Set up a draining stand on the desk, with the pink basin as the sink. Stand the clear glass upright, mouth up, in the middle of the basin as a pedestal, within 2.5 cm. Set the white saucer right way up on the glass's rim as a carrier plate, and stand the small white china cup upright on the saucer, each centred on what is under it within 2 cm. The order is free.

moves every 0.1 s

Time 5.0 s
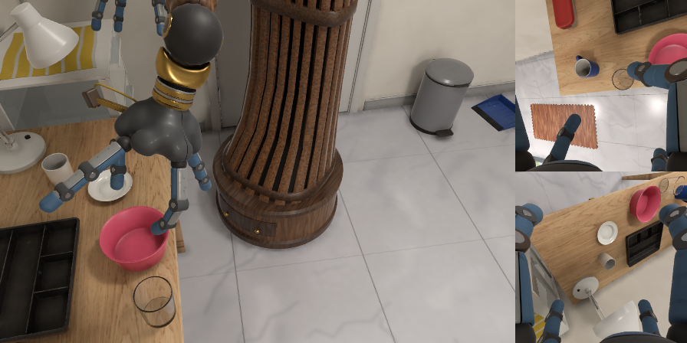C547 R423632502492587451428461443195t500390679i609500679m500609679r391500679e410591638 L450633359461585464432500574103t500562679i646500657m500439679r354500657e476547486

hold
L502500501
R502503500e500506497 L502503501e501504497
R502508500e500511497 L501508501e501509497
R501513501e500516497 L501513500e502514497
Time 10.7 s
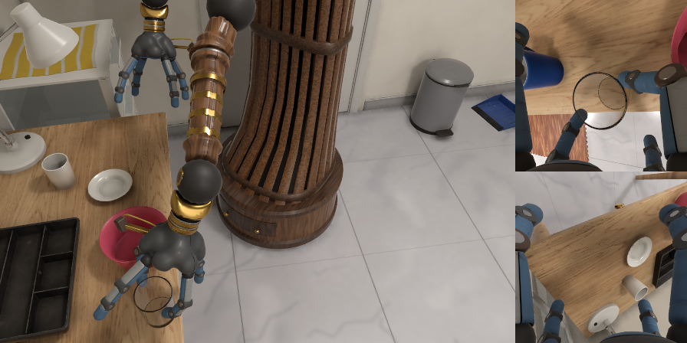C547 R424686502492587451428461443195t500390679i609500679m500609679r391500679e410645637 L445703354461585464432500574070t500545678i623500674m500455678r377500674e486606476

L501497501i492500504r508500504
hold
hold
hold
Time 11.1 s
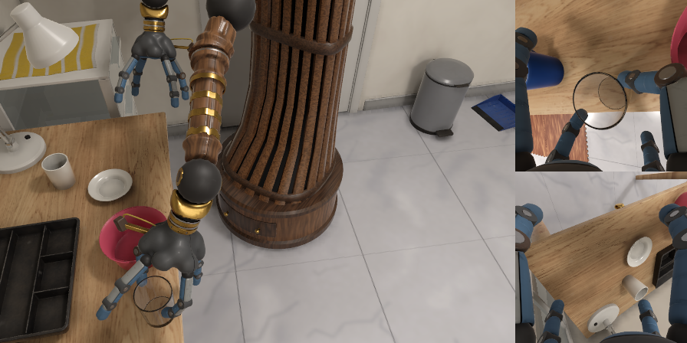C547 R424686502492587451428461443195t500390679i609500679m500609679r391500679e410645637 L445703354461585464432500574070t500545678i616500677m500455678r384500677e486605476

L501485501
L501470502e487488505
L497458508500503500500e481483511
L495453517500505500500e478484517
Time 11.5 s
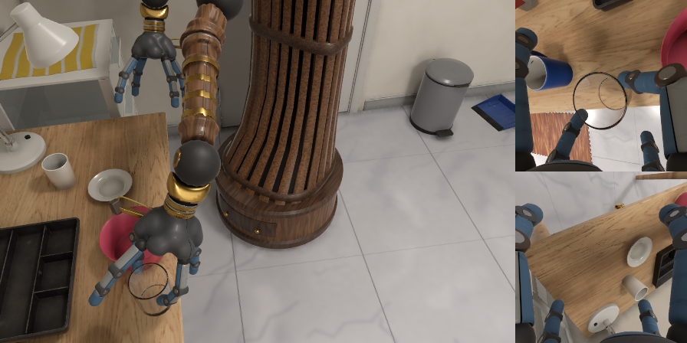C547 R424686502492587451428461443195t500390679i609500679m500609679r391500679e410645637 L444689356460585465435500576070t500545678i616500677m499455678r384500677e480601480

L489459529500505500500e476489527
L484470540500505500500e475493535
L480482546500506499500
L479490549501506499500
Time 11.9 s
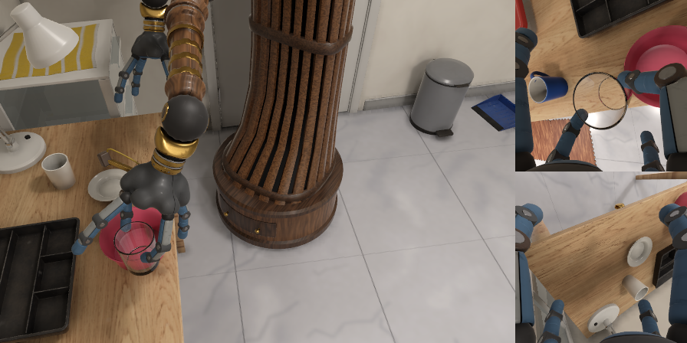C547 R423686502492587451428461443195t500390679i609500679m500609679r391500679e410645637 L436677374458585468441501581070t500545678i616500677m499455678r384500677e469598497

L479498550501505500500
L480501547500505500500
L484504539500505500500e493504529
L489506528501504500500
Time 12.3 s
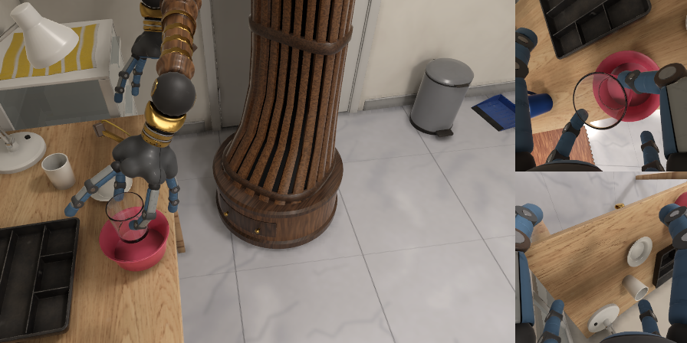C547 R424686502492587451428461443195t500390679i609500679m500609679r391500679e410645637 L428678393455585471447501585070t500545678i616500677m499455678r384500677e464601515

L495504515
hold
Lt500474489m502539481
hold
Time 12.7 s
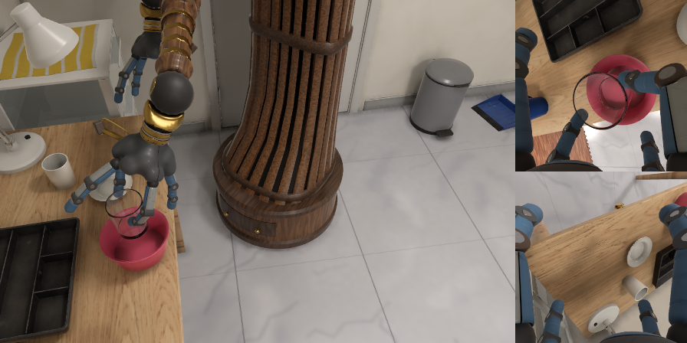C547 R424686502492587451428461443195t500390679i609500679m500609679r391500679e410645637 L427680395455585472448500585070t500545678i616500677m500455678r384500677e464601517

L501500501
L501506501
L501514500
L502521500
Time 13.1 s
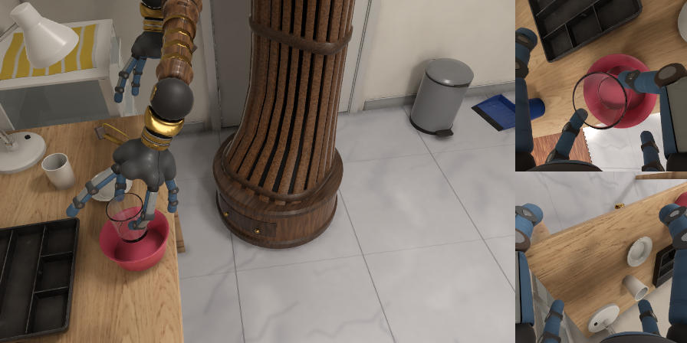C547 R423686502492587451428461443195t500390679i609500679m500609679r391500679e410645637 L427684395455585472448500585070t500545678i616500677m500455678r384500677e465603517

L502525500
L502527500
L501525501e507509493
L501521501e506506493
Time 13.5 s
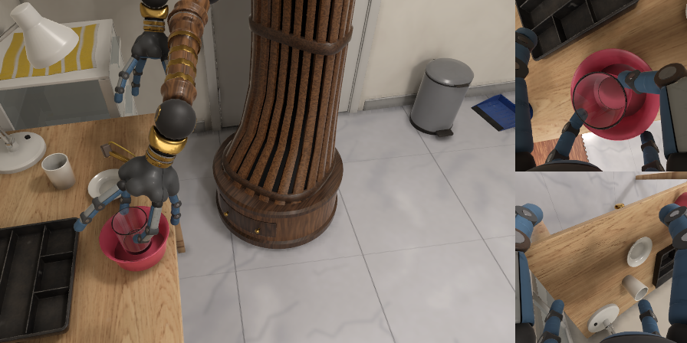C547 R424686502492587451428461443195t500390679i609500679m500609679r391500679e410645637 L426697395455585473448500585070t500545678i616500677m500455678r384500677e468608515

R501499501 L502516500
L502511500
L501506501
L502502500
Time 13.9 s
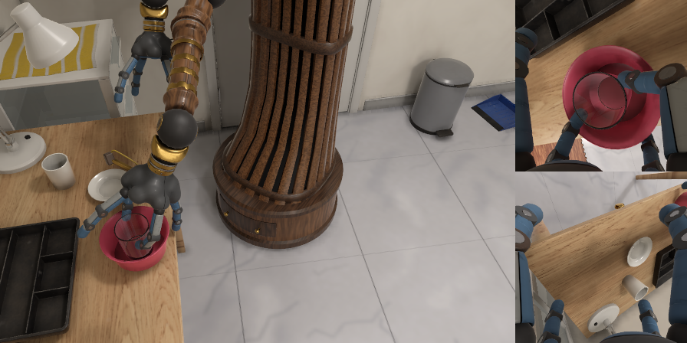C547 R423686502492587451428461443195t500390679i609500679m500609679r391500679e410645637 L426702395455585472448500585070t500545678i616500677m500455678r384500677e470610513

hold
hold
L501499501
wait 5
L501500500t500486495m500521492
Lt500501500m500501500
